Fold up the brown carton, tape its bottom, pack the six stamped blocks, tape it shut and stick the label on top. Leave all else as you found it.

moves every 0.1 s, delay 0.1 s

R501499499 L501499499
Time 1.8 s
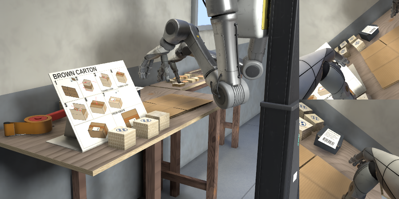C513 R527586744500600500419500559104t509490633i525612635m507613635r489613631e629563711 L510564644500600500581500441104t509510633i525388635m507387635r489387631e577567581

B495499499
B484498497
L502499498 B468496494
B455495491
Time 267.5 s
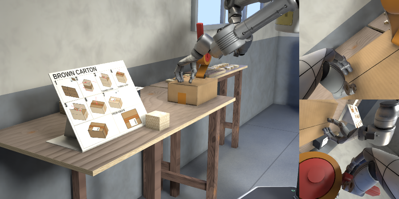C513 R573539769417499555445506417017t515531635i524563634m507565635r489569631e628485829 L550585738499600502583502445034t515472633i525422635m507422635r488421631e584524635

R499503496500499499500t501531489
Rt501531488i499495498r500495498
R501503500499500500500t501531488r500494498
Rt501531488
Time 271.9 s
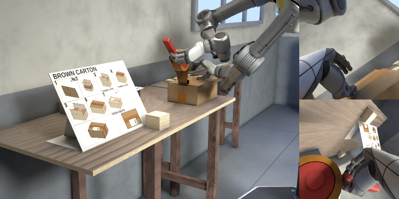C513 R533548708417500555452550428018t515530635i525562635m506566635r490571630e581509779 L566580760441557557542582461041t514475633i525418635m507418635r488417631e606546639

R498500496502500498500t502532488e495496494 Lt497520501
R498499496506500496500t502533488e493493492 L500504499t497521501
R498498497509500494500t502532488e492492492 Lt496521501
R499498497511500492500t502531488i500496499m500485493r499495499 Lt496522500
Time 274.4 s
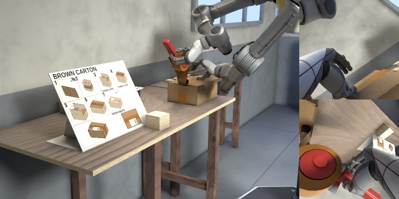C513 R533548706416500555467580449016t516535634i526568636m507566635r489566630e574503770 L566580760441557557542582461043t514477632i525418635m507418635r488417631e606546639

Rt500525491 Lt497516500
Rt500526491 Lt498515499
Rt500526490
Rt500526490
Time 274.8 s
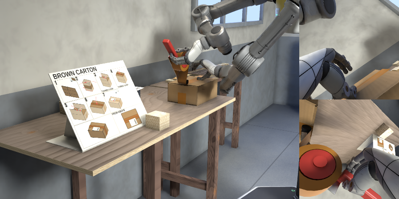C513 R533548706416500555467580449016t516535634i526568636m507566635r489566630e574503770 L566580760441558556542582460042t514476632i525418635m507418635r488417631e606546639

Rt500526490
Rt500526490
Rt500526490
Rt500526490
Rt500526490
Rt500526490
Rt500526490
Rt500526490i497485495
Rt500526490
Rt500525490r500499500
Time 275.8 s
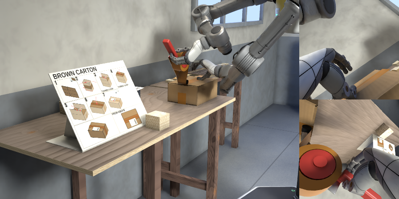C513 R533548706416500555467580449016t516535634i525568636m507566635r489566630e574503770 L566580761441558556542581460042t514476631i525418635m507418635r488417631e605546639

Rt500525490
Rt500525490
Rt500525491r500498500
Rt499525491
Rt499525491
Rt499525491r500497499
Rt499525490
Rt499526490
Rt499526490
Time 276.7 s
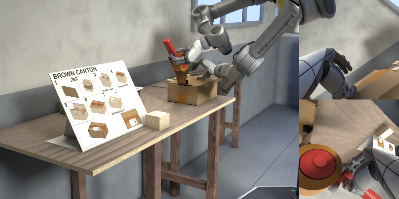C513 R533548706416500555467580449016t516535634i524568636m507566635r489565630e574503770 L566580761441558556542581460042t514476631i525418635m507418635r488417631e606546639

Rt499526490
Rt499525490r500498500
Rt499525490
Rt499525491
Rt499525491r500497499
Rt499525491
Rt499525491
Rt499526490
Rt499526490
Rt499526490
Rt499526490
Rt499526490
Rt498526490
Rt498525491i499485495
Rt498525491
Rt498526490
Rt498526490
Rt498525490
Rt498525491
Rt498525491
Rt498525491
Rt498525491
Rt498525491
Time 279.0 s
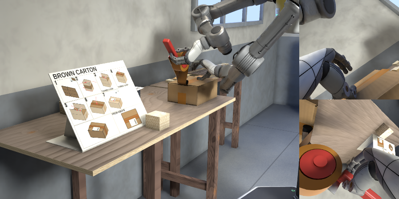C513 R533548706416500555467580449016t516534634i525568636m507566635r489565630e574503770 L566580761441558556542581460042t514476631i525418635m507418635r488417631e605546639

Rt498525491
Rt498525491
Rt498525491
Rt498525491
Rt498525491
Rt498525491
Rt498525491
Rt498525491
Rt498525491
Rt498525491
Rt498525491
Rt498525491
Rt498525491
Rt497525491
Rt497525491
Rt497525491i498484495
Rt497525491
Rt497525491m499484493
Rt497525491
Rt497526491r501498499
Rt497526490
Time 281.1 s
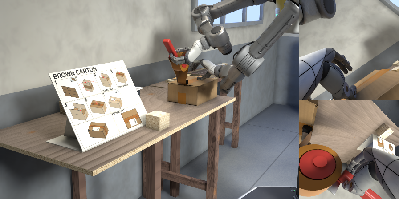C513 R533548706416500555467580449016t516534634i525567636m507565635r489564630e574503770 L566580760441558556542581460042t514476631i525418635m507418635r488417631e605546639

Rt497526490
Rt497526490
R499500496503500498500t497526490r500499500
R497501491506500497500t497526490
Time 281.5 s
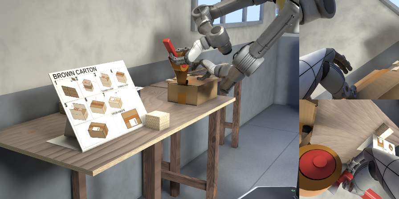C513 R533548706416500555467580449016t516534634i525567636m507565635r490564630e574503770 L566580760441558556542581460042t514476631i525418635m507418635r488417631e605546639

R494504483509500495500t497526490
R490508478512501492500t497525491i498485494r500498499
R489513476514501490500t497525491e490498463
R490517478515500489500t497525491e492499463
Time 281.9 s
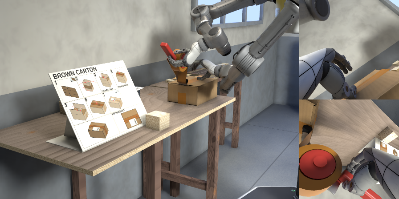C513 R530550700417500555473587459016t516534634i525567636m507565635r490565630e572503761 L566580761441558556542581460042t514476631i525418635m507418635r488417631e605546639

R491520480515499489500t497525491e495501465
R491521482514499489500t497525491
R492521484514500490500t497525491
R495522488515500490500t497525491
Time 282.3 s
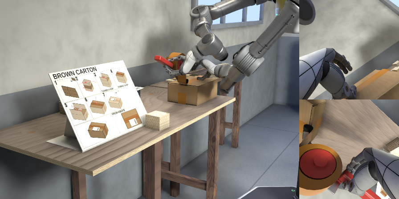C513 R525559691416500555486597479016t516534634i525567635m507565635r490564630e570504746 L566580760441558556542581460042t514476631i525418635m507418635r488417631e606546639

R496523490515500489500t497525491r500499500
R496524492515500489500t497525491
R497524493515500489500t497525491
R498524493515499489500t497525491r500498499
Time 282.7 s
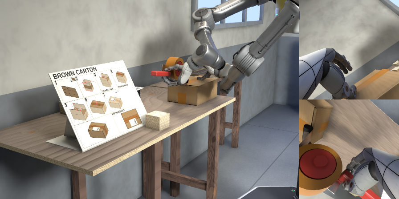C513 R522569686417499556500600501016t516534634i525567635m507565635r490565630e571508732 L566580760441558556542581460042t514476631i525418635m507418635r488417631e606546639

R498524493514499489500t497525491
R497524493514500489500t497525491
R497520493513500491500t497525491r500499500
R499514494510500493500t497525491
